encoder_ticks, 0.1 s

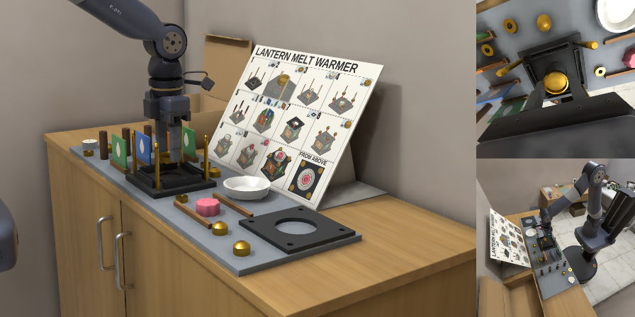R joints 3 31 93 0 56 -4, 485 -26 78, 1 -1 -100, 0 -100 1, 47. Torso joints 530. Base. Camera -37 -1075 414, 53 80 -29, 84 -55 1
2088,2397,3107,2044,2682,2007,47,530,0,0,2048

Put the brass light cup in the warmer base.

2090,2409,3111,2044,2665,2005,41,530,0,0,2048
